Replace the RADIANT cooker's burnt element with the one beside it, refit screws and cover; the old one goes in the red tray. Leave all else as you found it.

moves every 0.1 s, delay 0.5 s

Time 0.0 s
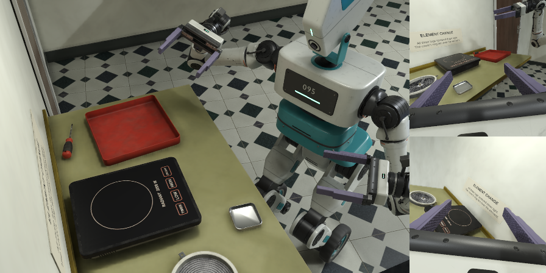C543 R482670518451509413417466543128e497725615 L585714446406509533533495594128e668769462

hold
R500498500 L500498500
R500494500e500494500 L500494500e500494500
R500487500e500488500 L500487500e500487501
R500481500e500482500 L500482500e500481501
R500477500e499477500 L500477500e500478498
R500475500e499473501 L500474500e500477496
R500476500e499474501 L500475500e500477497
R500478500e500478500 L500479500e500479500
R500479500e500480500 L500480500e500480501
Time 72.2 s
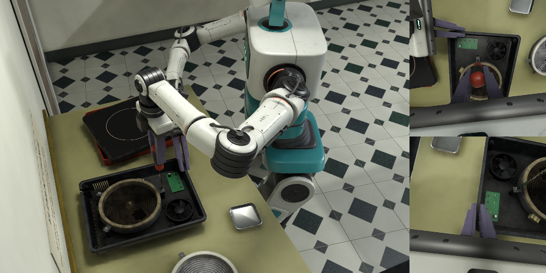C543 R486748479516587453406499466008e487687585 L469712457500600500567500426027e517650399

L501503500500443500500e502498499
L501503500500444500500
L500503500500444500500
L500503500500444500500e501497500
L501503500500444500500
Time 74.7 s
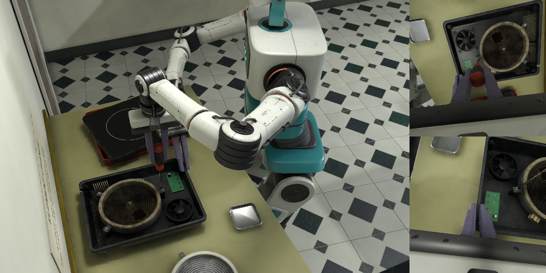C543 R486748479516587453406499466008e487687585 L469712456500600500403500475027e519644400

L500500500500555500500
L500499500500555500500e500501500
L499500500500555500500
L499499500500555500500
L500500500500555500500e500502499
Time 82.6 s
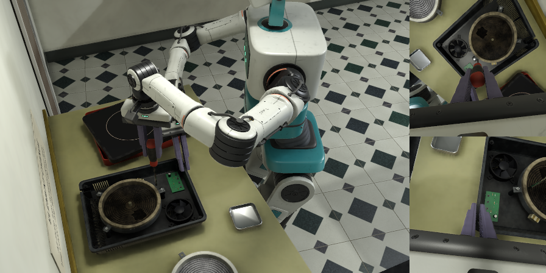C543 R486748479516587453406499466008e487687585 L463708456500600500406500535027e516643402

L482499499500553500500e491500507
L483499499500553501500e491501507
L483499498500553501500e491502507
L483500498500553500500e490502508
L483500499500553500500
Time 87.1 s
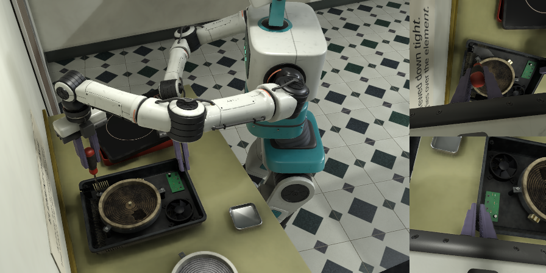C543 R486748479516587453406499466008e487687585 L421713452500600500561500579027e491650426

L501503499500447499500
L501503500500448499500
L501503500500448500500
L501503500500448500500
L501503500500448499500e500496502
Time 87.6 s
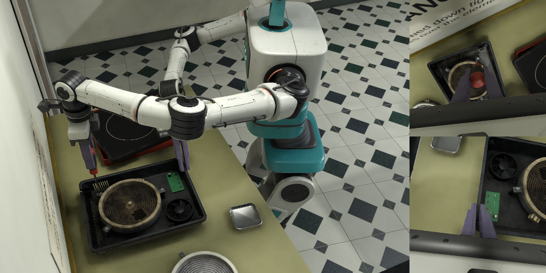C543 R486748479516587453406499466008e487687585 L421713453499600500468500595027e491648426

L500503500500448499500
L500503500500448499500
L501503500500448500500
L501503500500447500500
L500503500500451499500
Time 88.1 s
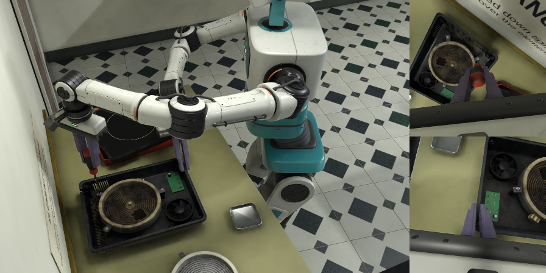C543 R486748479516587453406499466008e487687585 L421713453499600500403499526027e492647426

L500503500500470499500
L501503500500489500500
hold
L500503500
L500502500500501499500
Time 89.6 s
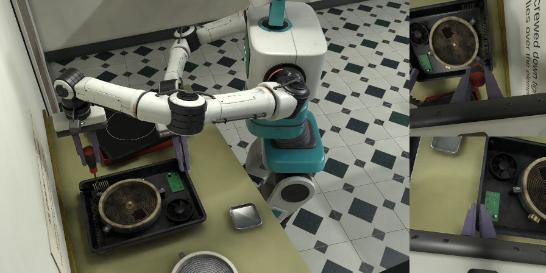C543 R486748479516587453406499466008e487687585 L421711453500600500401500487027e492646426

L500499500500555500500
L500500500500555500500
L500500500501555500500
L500499500500555500500
L500499500500555500500
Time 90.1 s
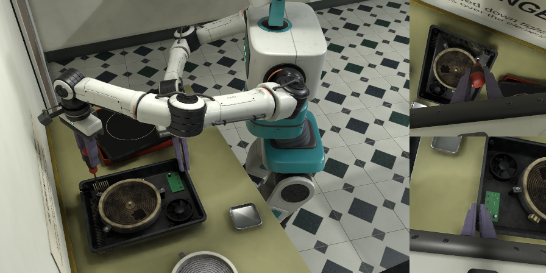C543 R486748479516587453406499466008e487687585 L421711452500600500439500579027e491647426

L500500501500555500500e501499500
L500500500500555500500
L500499500500555500500
L500499500500555500500
L500500500500555500500
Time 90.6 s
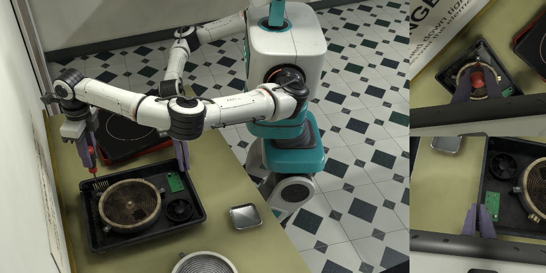C543 R486748479516587453406499466008e487687585 L421711452500600500538500592027e491649426

L501500500500555500500
L501500500500554500500
L500499501500555500500
L500501501500551500500
L500504500500532500500
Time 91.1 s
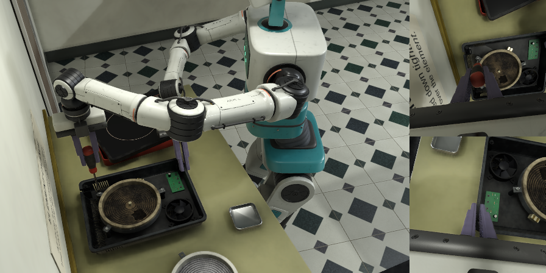C543 R486748479516587453406499466008e487687585 L421711452500600500599500513027e491650426

L500507500500510500500
L500505500500495500500
L500503500500485500500
L500503500500469499500e501496501
L500503500500453499500
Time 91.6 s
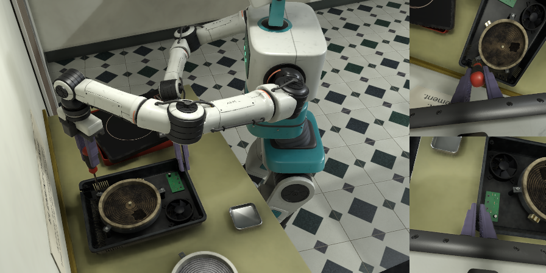C543 R486748479516587453406499466008e487687585 L421712453500600500572500431027e491651426

L501503500500445500500
L501503500500444500500
L500503499500444500500
L500503499500444499500
L501503499500444500500
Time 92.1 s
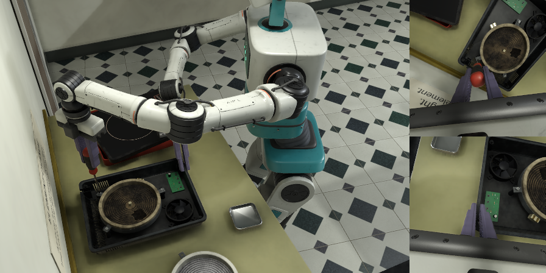C543 R486748479516587453406499466008e487687585 L421713453500600500595500468027e491650426

L501503500500444500500
L501503500500444499500
L500503500500444499500
L501503500500444500500e500496500
L501503500500443500500
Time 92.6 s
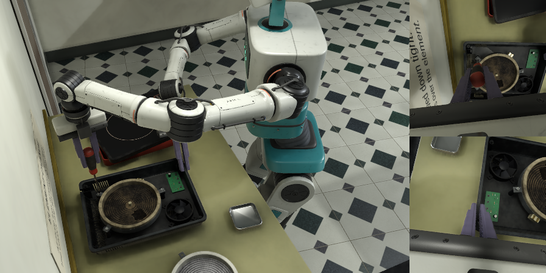C543 R486748479516587453406499466008e487687585 L421713453500600500576500565027e491650426

L501503500500443500500
L501503500500444499500
L500503500500444499500
L501503500500444500500
L501503500500444500500
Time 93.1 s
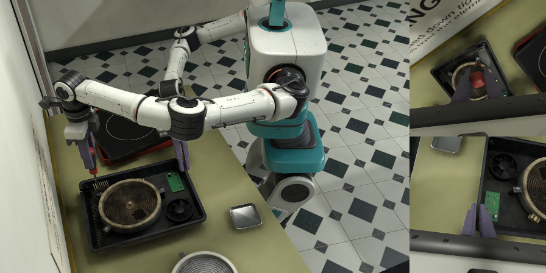C543 R486748479516587453406499466008e487687585 L421713453499600500481500598027e491648426

L500503500500444500500e500495502
L500503500500444499500
L500503500500444499500
L501503500500444500500
L501503500500447500500
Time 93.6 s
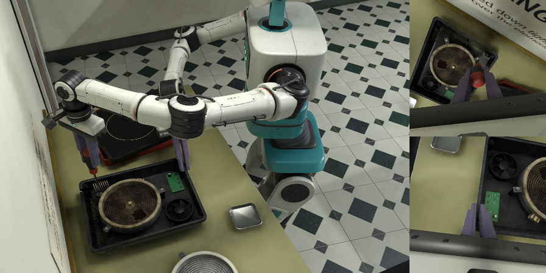C543 R486748479516587453406499466008e487687585 L421713453499600500406499533027e492647426

L500503500500467500500
L500503500500488499500
hold
hold
L501499500500505500500
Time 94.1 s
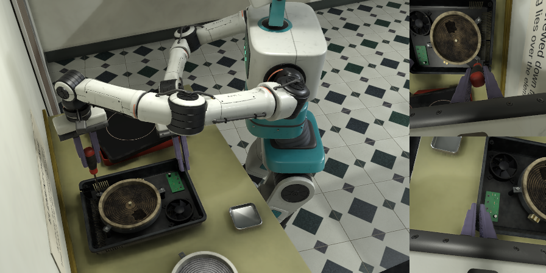C543 R486748479516587453406499466008e487687585 L421713453499600500423500437027e492645426

L501495500500514500500
L500494500500531500500
L500496500500547500500
L501499500499553500500
L500500500499555500500
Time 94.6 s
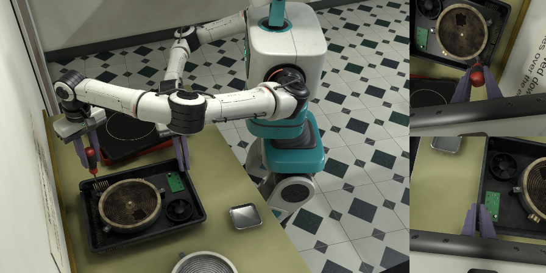C543 R486748479516587453406499466008e487687585 L421713453500600500427500431027e492645427

L500500500500555500500
L500500500500555500500
L500499500500555500500e502499499
L500499500500555500500
L500499500500555500500
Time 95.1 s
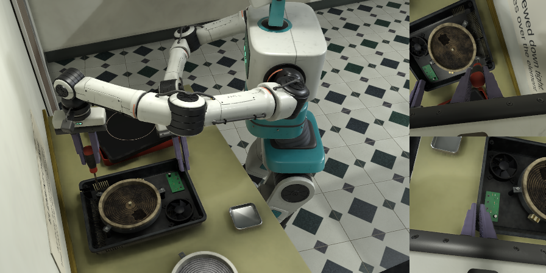C543 R486748479516587453406499466008e487687585 L421711453500600500400500508027e491646427

L500500499500555500500
L500500500500555500500
L500500500500555500500
L500499500500555500500
L500499500501555500500
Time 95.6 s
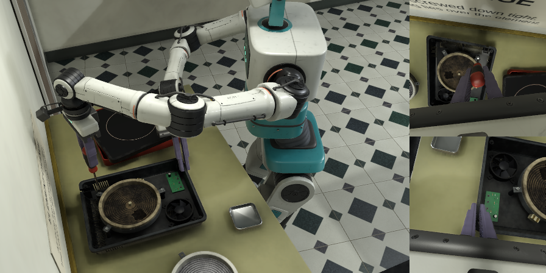C543 R486748479516587453406499466008e487687585 L421711452500600500457500590027e491647426

L500500500500555500500
L500500500500555500500
L500499501500555500500
L500499501500555500500e500498501
L500500501500555500500
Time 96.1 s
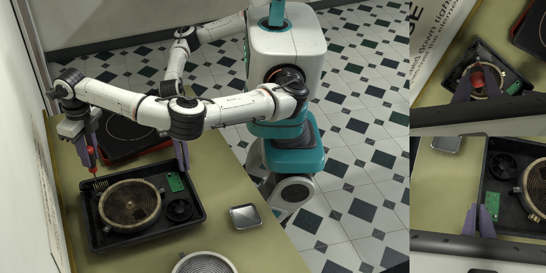C543 R486748479516587453406499466008e487687585 L421711452500600500556500583027e491649426

L500499500500555500500
L501500500500555500500
L501501500500551500500
L500504500499532500500
L500507500500510500500
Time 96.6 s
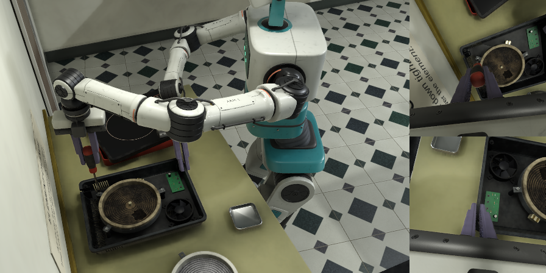C543 R486748479516587453406499466008e487687585 L421711453500600500600500493027e491650426

L500505501500495500500
L500503500500485500500
L500503500500469500500
L500503499500453500500
L500503499500445500500
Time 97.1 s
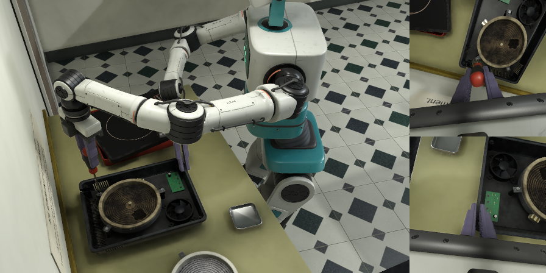C543 R486748479516587453406499466008e487687585 L421713453500600500572500430027e491651426

L500503499500444500500e500497500
L501503499500444500500
L501503499500444500500
L500503499500444499500
L500503499500444499500
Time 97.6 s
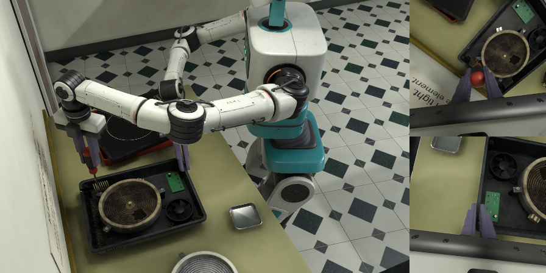C543 R486748479516587453406499466008e487687585 L421713453500600500599500488027e491651426

L501503500499443500500
L501503500499443500500
L501503499500444500500e500496500
L501503499500444500500
L501503500500444500500
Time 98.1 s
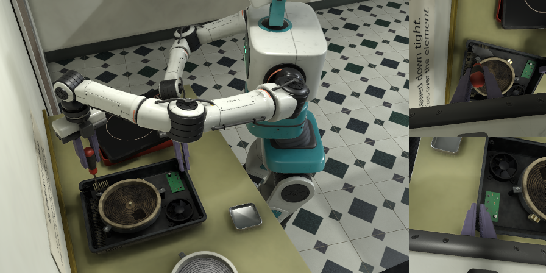C543 R486748479516587453406499466008e487687585 L421713452500600500561500580027e491650426

L501503500500444499500
L500503500500444499500
L501503500500444499500
L501503500500444500500
L501503500500443500500e500495501
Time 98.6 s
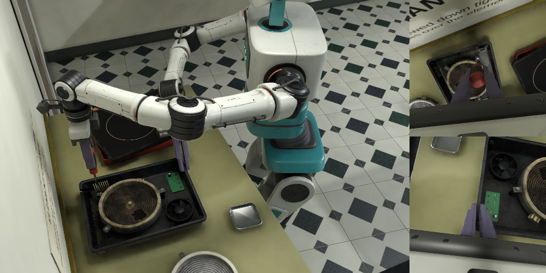C543 R486748479516587453406499466008e487687585 L421712453499600500461500592027e491648426

L500503500500443499500
L500503500500444499500
L501503500500444500500
L501503500500448500500
L500503500500467500500
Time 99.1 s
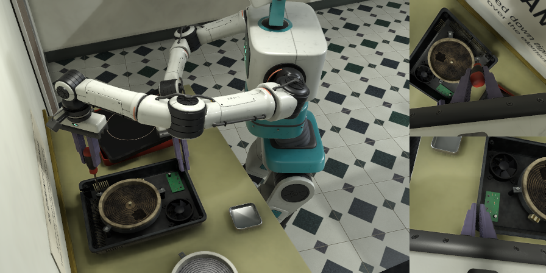C543 R486748479516587453406499466008e487687585 L421712453499600500401500513027e492647426

hold
L500503500500497499500
hold
hold
L501499500500506500500
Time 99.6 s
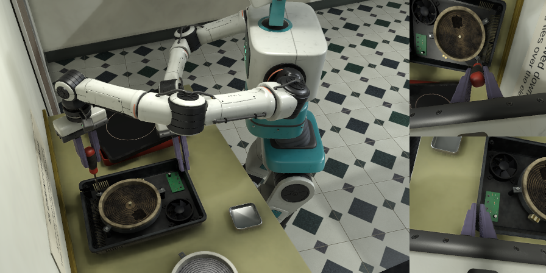C543 R486748479516587453406499466008e487687585 L421712453500600500428500430027e492645427

L501495500500515500500
L501494500500531500500
L500496500500546500500
L500499500500553500500
L500500500500555500500
